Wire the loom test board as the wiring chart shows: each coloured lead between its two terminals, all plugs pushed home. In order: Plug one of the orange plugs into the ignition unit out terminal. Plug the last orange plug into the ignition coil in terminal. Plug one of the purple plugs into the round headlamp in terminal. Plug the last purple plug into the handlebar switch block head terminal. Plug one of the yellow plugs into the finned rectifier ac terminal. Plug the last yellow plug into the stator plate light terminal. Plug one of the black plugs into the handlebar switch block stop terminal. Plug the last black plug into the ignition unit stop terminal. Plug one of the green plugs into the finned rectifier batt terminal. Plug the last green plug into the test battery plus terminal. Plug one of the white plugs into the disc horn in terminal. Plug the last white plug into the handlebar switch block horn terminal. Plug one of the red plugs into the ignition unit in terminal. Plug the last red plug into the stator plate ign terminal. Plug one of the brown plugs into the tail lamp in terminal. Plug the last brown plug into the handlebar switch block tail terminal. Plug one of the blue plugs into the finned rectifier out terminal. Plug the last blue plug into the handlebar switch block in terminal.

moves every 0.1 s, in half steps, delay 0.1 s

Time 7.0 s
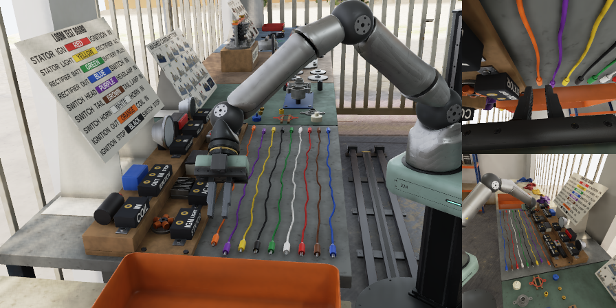C523 R484624459488567427599500484019e565538527

R495518465
R496526461
R497524468500502500500
R496520476
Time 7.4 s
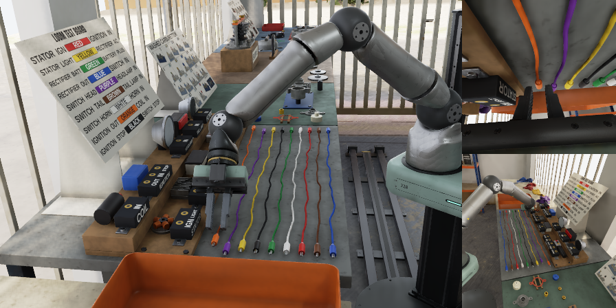C523 R483628451488567427599500484019e563543523

R497516484
R499508492
hold
hold
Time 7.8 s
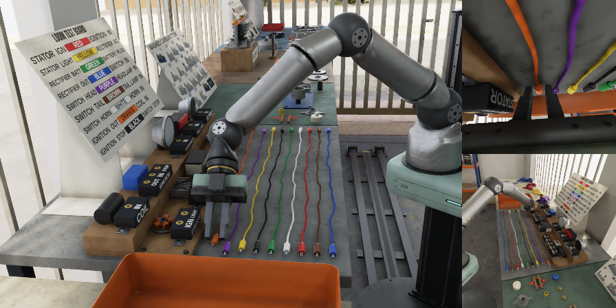C523 R482630449488567427599500483019e562544521

hold
R500500500500500500481
hold
hold
hold
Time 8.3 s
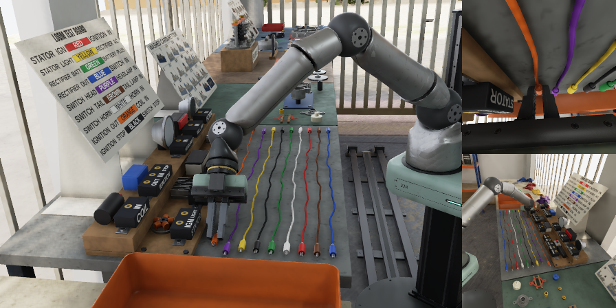C523 R482630449488567427599500483010e562544521

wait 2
R501480506508496499500
R501460510518490498500
R499444512524486498500
R499436514528482499500
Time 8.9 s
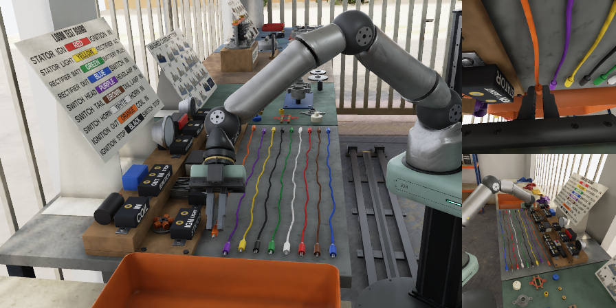C523 R483623451493575434599500490010e565543518

R499434516532480499500
R497438516532480499500
R493442513532478501500
R495444516530476501500
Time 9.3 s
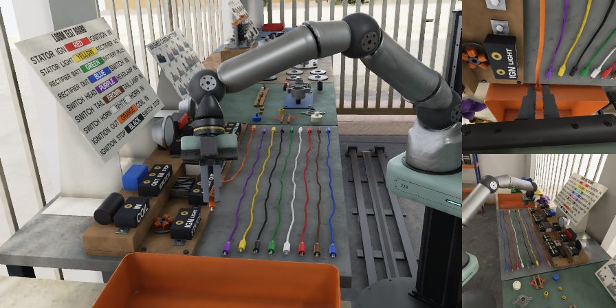C523 R482608455502589454600501506010e565546513

R508450523528476503500
R523454532528476505500
R531456535528474507500
R529462537528474507500
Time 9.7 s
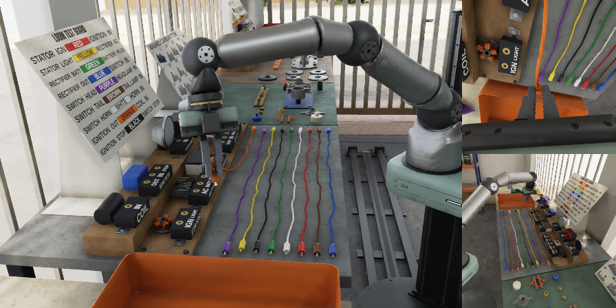C523 R486598461506597475597501525010e566546511

R523466534526474506500
R517468532523472508500
R509472531523470510500
R505474531523472510500
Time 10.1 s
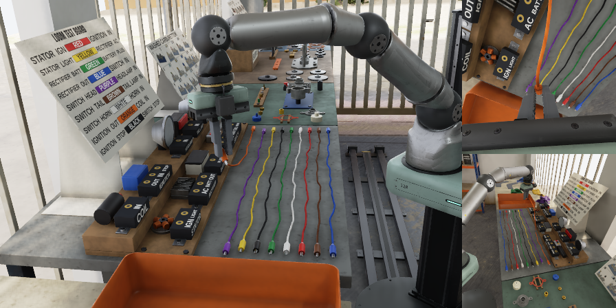C523 R490591468503600494589500545010e570543509

R495476528521472512500
R490478525521470514500
R482480524519470514500
R476484522519470514500
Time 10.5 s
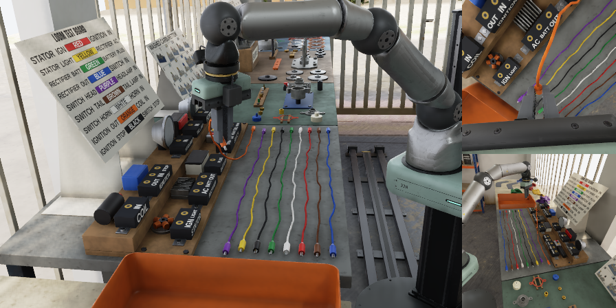C523 R487586474492599509577500564010e573541507

R468488519517470516500
R462490515514470517500
R454492516512470517500
R451494513512468517500
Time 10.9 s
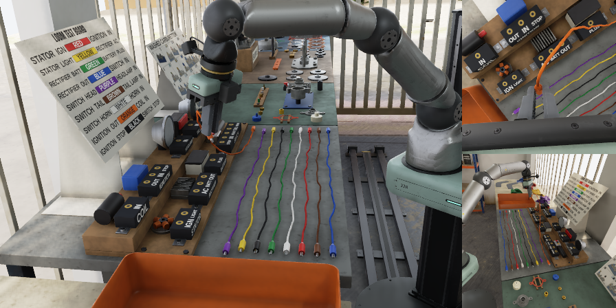C523 R479583478477596517560500580010e573541507

R445498513512468517500
R439502512510468519500
R435506510506468519500
R433508510506468519500
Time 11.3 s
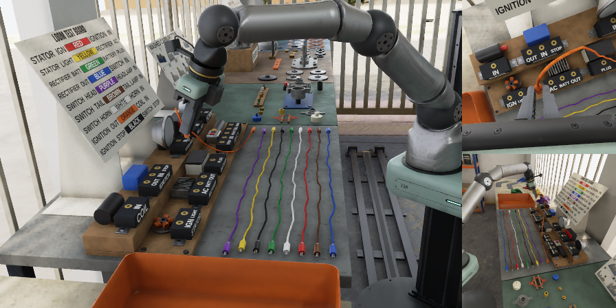C523 R466584481461590516538500592010e571542508

R429514507504468518500
R429520507504466518500
R437526510502466518500
R449532511500466518500
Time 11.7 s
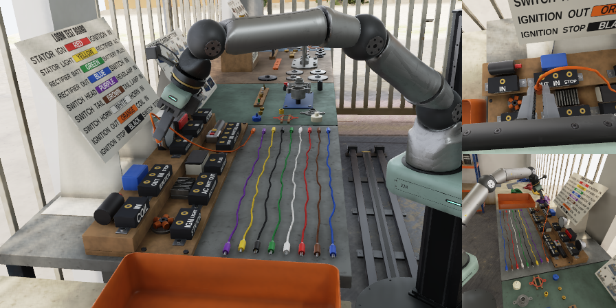C523 R451588483446584508514500599010e567544511

R464538515501468516500
R479546514501470514500
R487548511499476512500
R491548507497480510500
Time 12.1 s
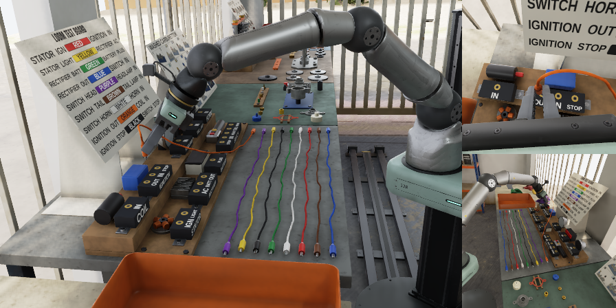C523 R445598486437577495492500600010e568540517

R496542504497484508500
R500532502499488506500
R500518500
R500506500500498500500
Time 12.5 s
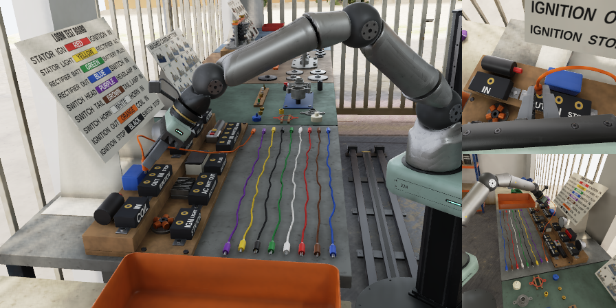C523 R444605486434574488483500598010e567539519

hold
hold
R500510502
R500520502500500502500
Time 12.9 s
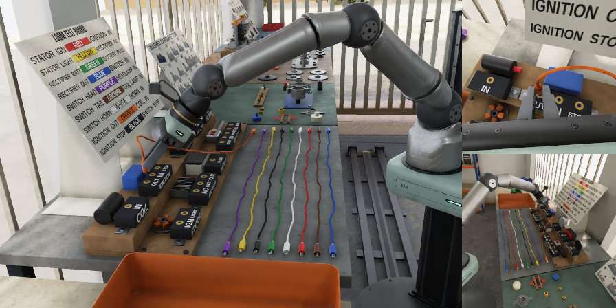C523 R444605487434574488482500598010e567539520

R500520500
R500514500
R500512500
R500512500
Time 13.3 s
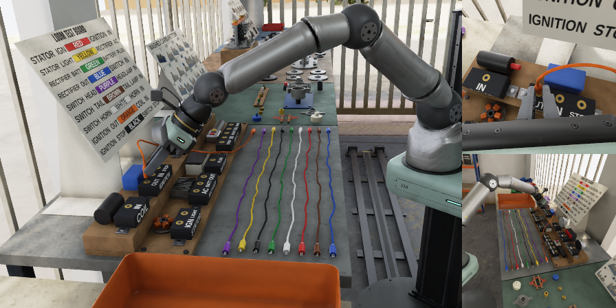C523 R444609487433574488482500598010e566540519

R500514502
R500520502
R500526502
R500532502
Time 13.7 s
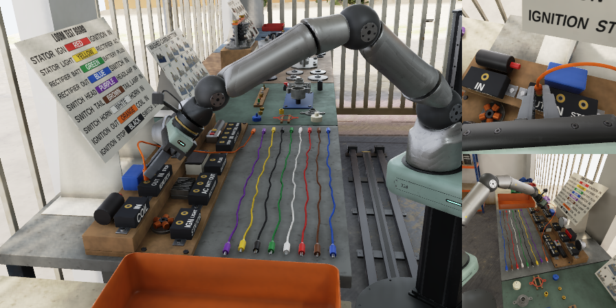C523 R444610487432573487482500598010e566540519

hold
R500522502
hold
hold
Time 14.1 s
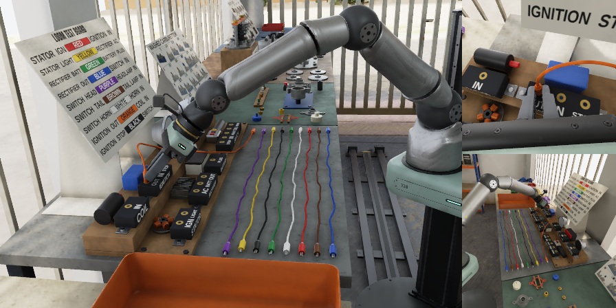C523 R444612486432572488482500598010e566541519

hold
R500508502
R500500502
hold
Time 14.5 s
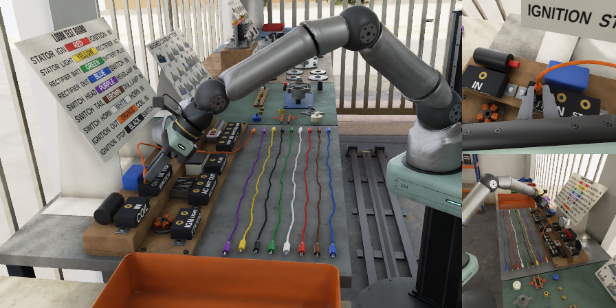C523 R444612486433573488482500598010e566541519

R502498502
hold
hold
R502498502500500500510
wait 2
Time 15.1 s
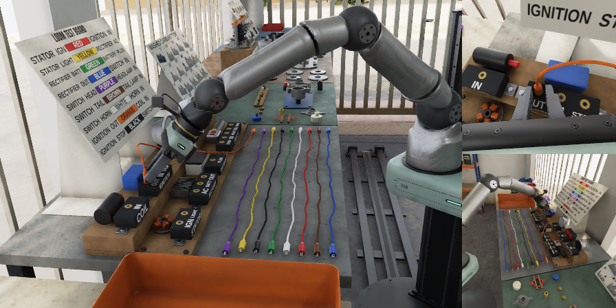C523 R444612487433573488482500598020e566541519

hold
hold
hold
R508476501500500496500
R518448504503498490500
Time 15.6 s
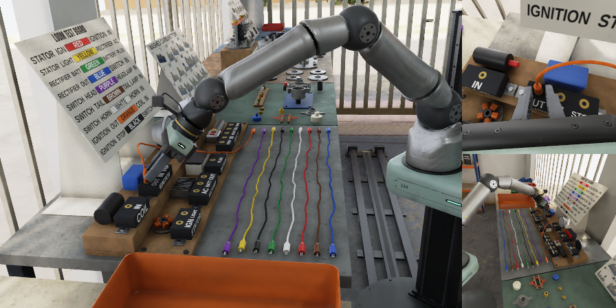C523 R445610487434574488482500598020e567540519

R528422507504494482500
R530414505504488476500
R528414505507482472500
R528424507509480471500
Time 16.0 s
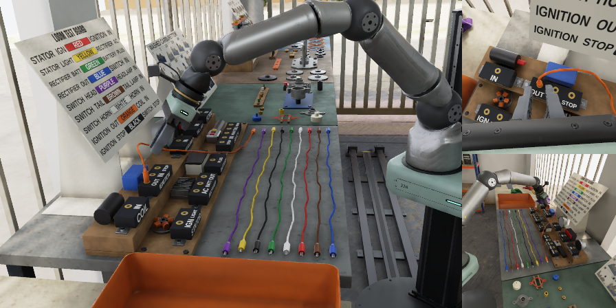C523 R451592488448584486474500596020e567537525

R536442521511478469500
R547458536511478469500
R551474551511476471500
R554488565513476471500
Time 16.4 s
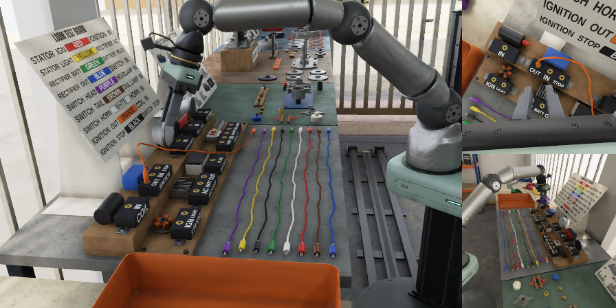C523 R461581495470595486458500591020e564538530

R551496577515476471500
R545504582517478473500
R538512588517478473500
R535516594519476474500
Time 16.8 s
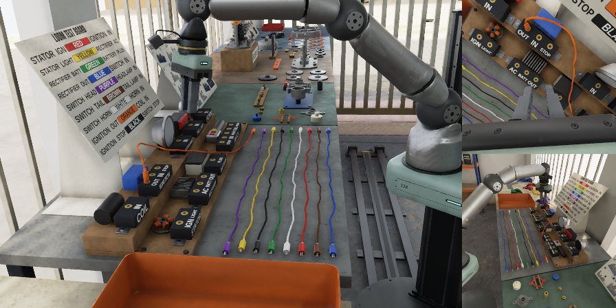C523 R471582513492599494443500582020e563538536

R533520597520476476500
R533522599520476476500
R539524602520478478500
R545526605520480480500
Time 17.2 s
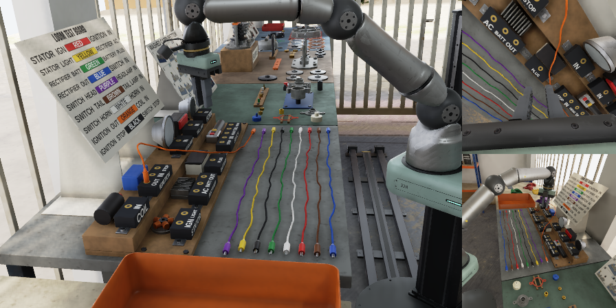C523 R479586535509599509429500570020e563537542

R551524603522478482500
R547528603522478482500
R547532601524478482500
R545536601526478484500
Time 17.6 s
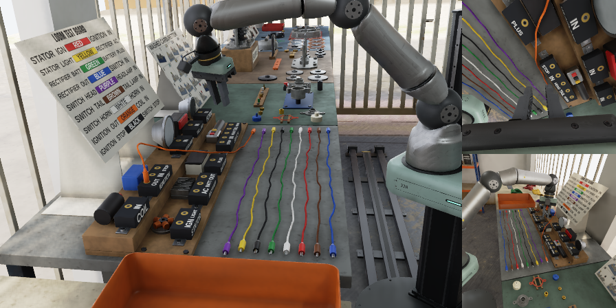C523 R490592558520594527418500557020e568531546

R545540597525478486500
R543542594525478486500
R540550592527478486500
R536556586527478486500
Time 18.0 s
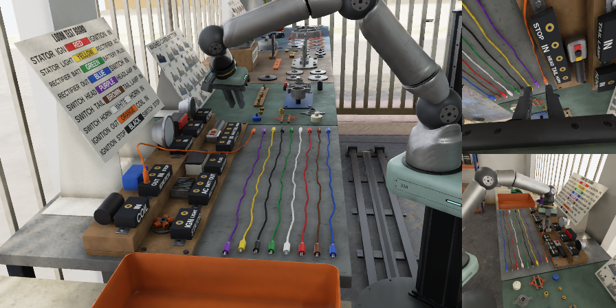C523 R499602579523584549410500543020e573527548

R533562575527478488500
R526566563525480492500
R518562544521484494500
R511556531516488496500
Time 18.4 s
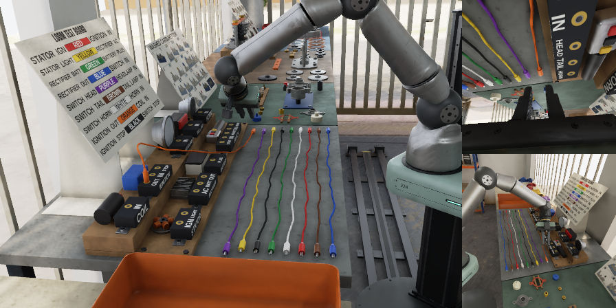C523 R506616593520572566404501529020e571528546

R506546519512490497500
R503534510510492499500
R500518504
hold
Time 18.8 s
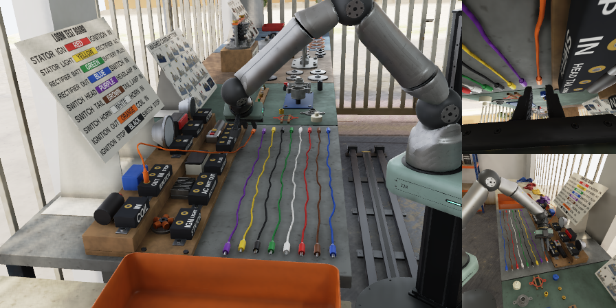C523 R506624596517567572403500523020e569531545

R500500500
hold
R502500502
R504508518
R507518533500502500500
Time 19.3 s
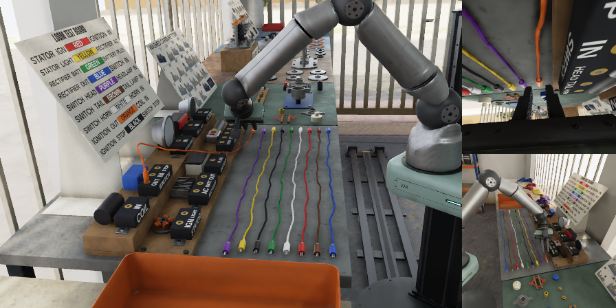C523 R507624598517567572403500523020e568531545

R509524537
R509522531
R506518523
R504516516
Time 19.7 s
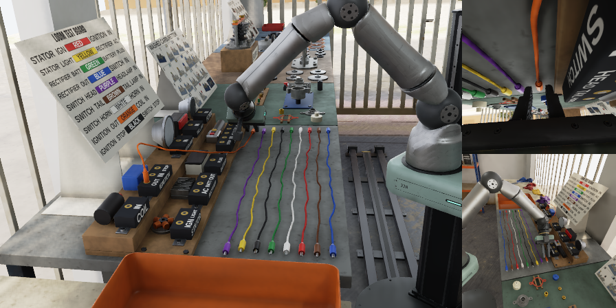C523 R509629605518567572403500524020e566532547

R501510508
hold
hold
hold
R500500500500500500480
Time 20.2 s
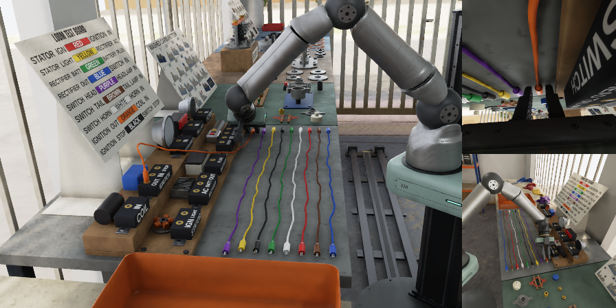C523 R509630606518567572403500524020e566533548

hold
hold
hold
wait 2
R499478494492504501500
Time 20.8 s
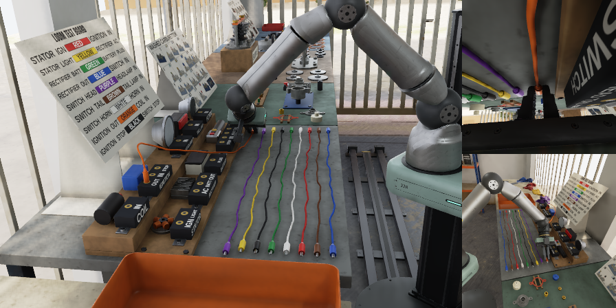C523 R509630606518567572403500524010e566533548

R497454488482506504500
R494438479473508508500
R491432471469512509500
R485428462467514511500
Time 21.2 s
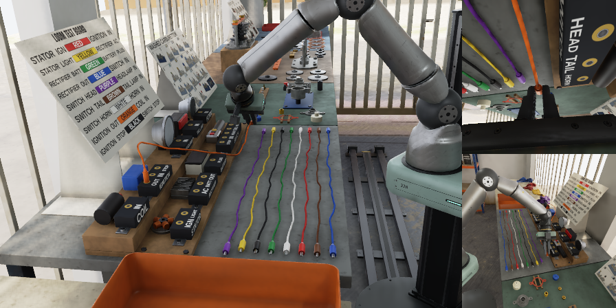C523 R507618601518580557405500531010e574526553

R482430456465514513500
R479434450465514513500
R475440445467514513500
R470444437469516513500
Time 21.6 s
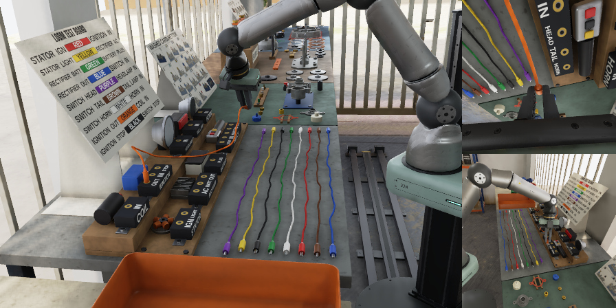C523 R503603590514593533409500541011e580522556

R468448431471518513500
R465454424470520515500
R461458418470520517500
R456464410472520518500
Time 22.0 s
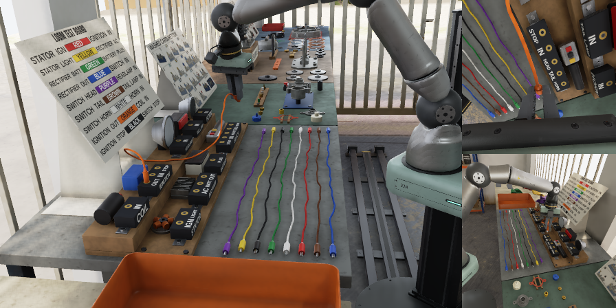C523 R495592574506599510416500554011e580521557

R453468405474520518500
R451472401474520518500
R451476397476520518500
R450480395480520518500
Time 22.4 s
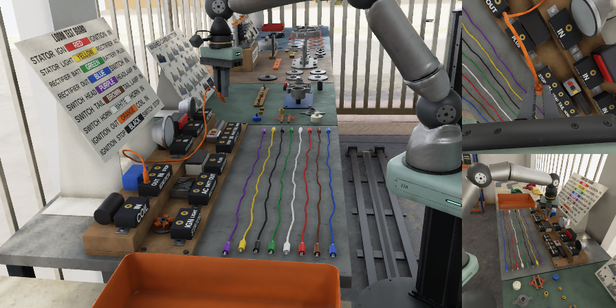C523 R484586552493599491425500566011e579522554

R452484395482518518500
R451488397484516517500
R451492397484516517500
R451498397487516515500
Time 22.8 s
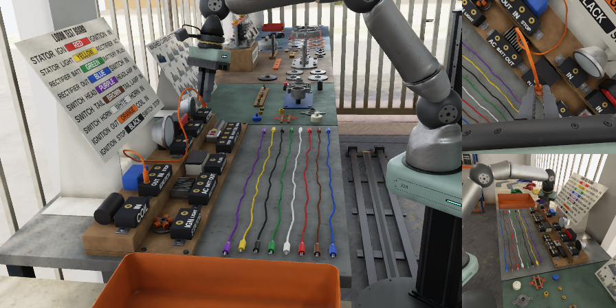C523 R473583529478596481435500576011e576524548

R451498399489516515500
R451502399491516515500
R451502397491514513500
R451506399491514513500
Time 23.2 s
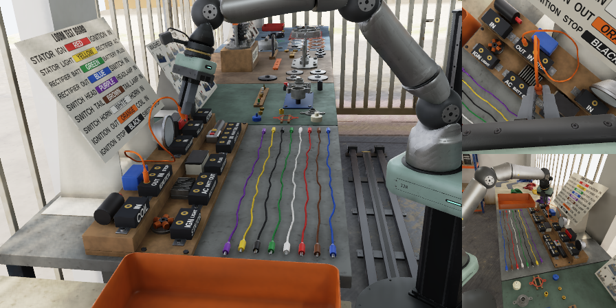C523 R462583506466591477444500583011e570530538

R451510399491514513500
R453512399493516515500
R453516401493516515500
R455524401493516515500
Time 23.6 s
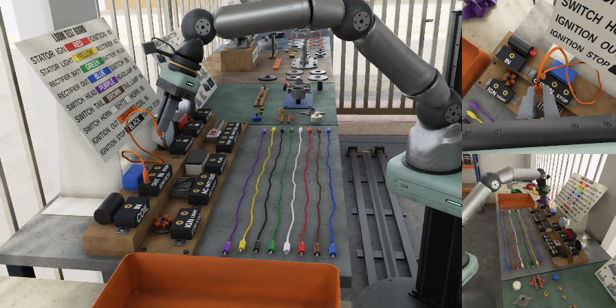C523 R451586483455586476454500589011e564540526

R457530406493518515500
R464542414495518516500
R470550429495518516500
R477552448495516516500
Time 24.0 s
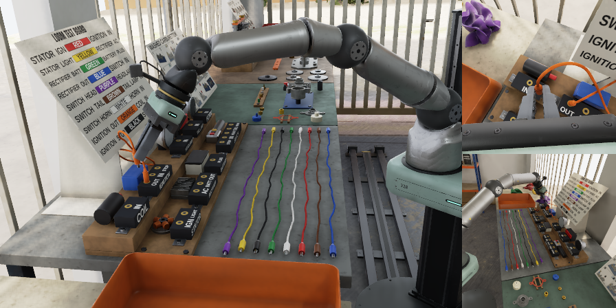C523 R443595465442579480467500594011e560552513

R481552464497512512500
R484542480499508508500
R487532491497506506500
R494518497
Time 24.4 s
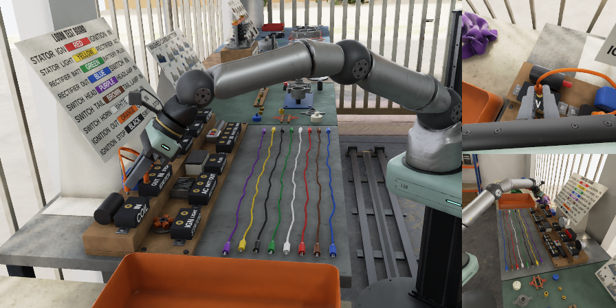C523 R439604459436575483474500597011e559558508

hold
R500500500
hold
R500502500
R502508500
R502516500500500502500
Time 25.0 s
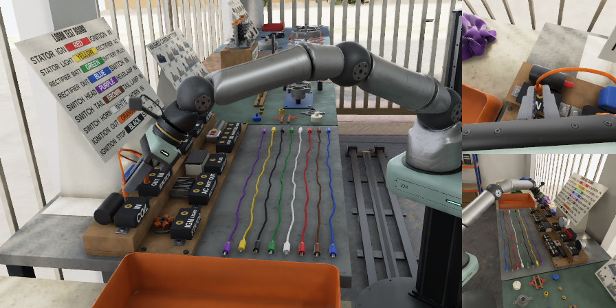C523 R439606459435574482474500597011e559558508

R500516500
R500514502
R500514502
R500512500
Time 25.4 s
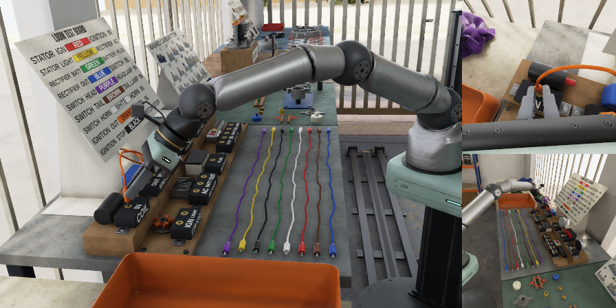C523 R439609459435574482474500597011e560558507

R500514500
R500520500
R500526500
R500534500
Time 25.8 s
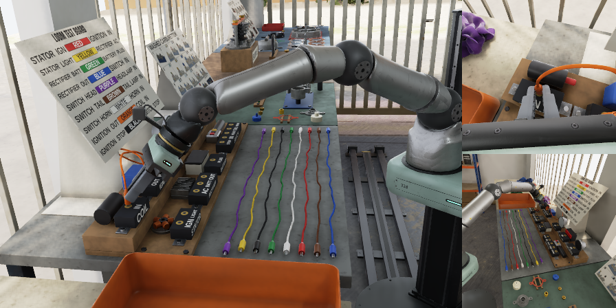C523 R439610459434573482474500597011e560557507

R500532500
hold
hold
R500512500
R500500500
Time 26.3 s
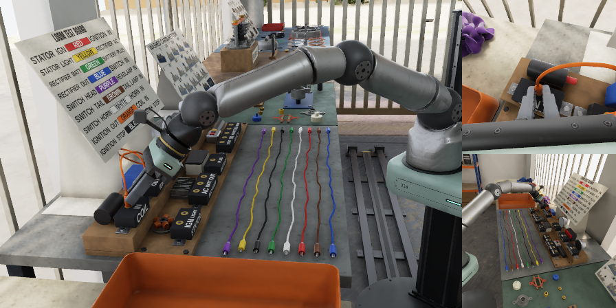C523 R439611459433572482474500597011e560558507

R502498500
hold
hold
R502498500500500500510
R502498500500500500509
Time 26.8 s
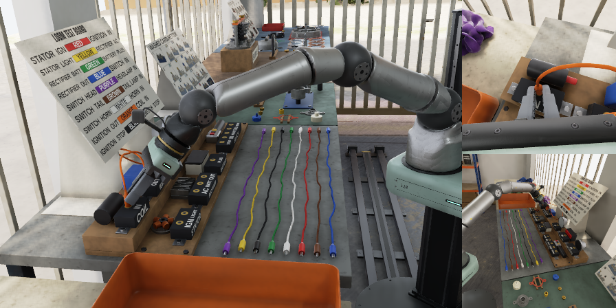C523 R439611459434573482474500597011e560558507

hold
hold
hold
hold
R508476503502500496500
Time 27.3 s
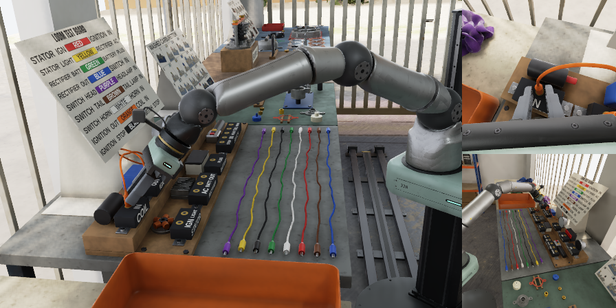C523 R440611459434573482474500597020e560558507

R519450508503498490500
R537430515503496486500
R550426521506492482500
R564424524508486477500
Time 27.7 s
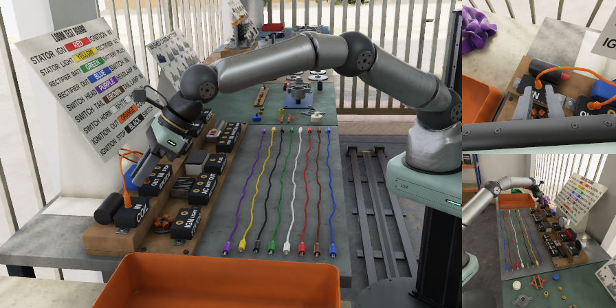C523 R447597462442580483471500596020e563550511

R570430529509484473500
R573438537511482473500
R574446543513478473500
R565464554513478471500
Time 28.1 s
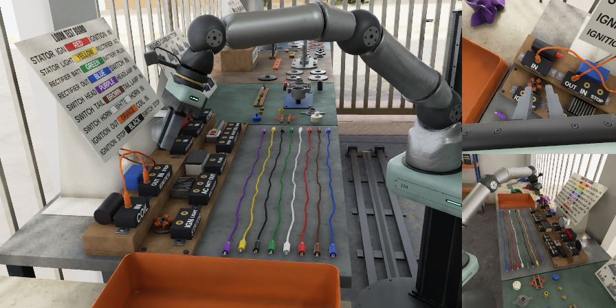C523 R463583470462591483458499591020e567540517

R554480565515478471500
R545492575517478473500
R539498582517478473500
R532506589517478473500
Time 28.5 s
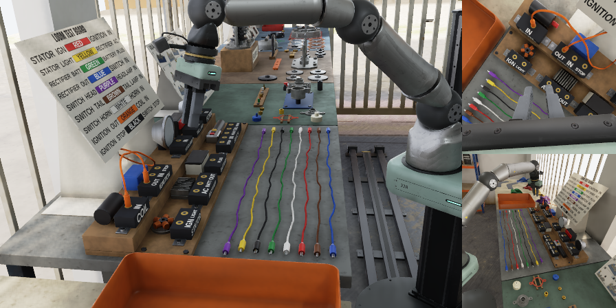C523 R474580485483598489443500582020e567537524

R525512597518478476500
R521516602520478478500
R518520606520478478500
R516524608522478478500
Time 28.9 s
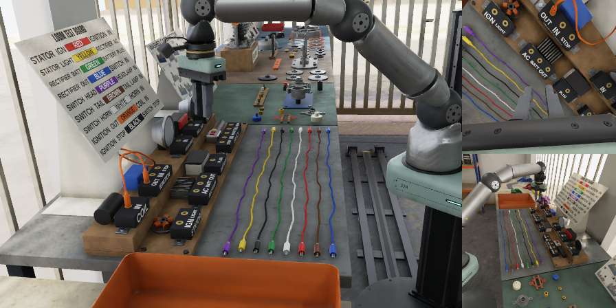C523 R479583508501600501430500571020e564538531

R520522606522480480500
R531522603520482484500
R543520600517484488500
R549520599517484488500
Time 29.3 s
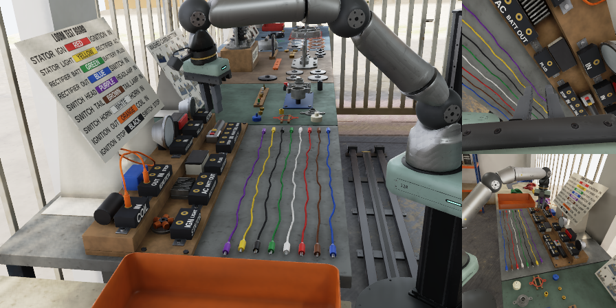C523 R485588531512598517420500561020e567533537

R547522597517484488500
R547524597519484488500
R547526597519484488500
R545528595519484490500
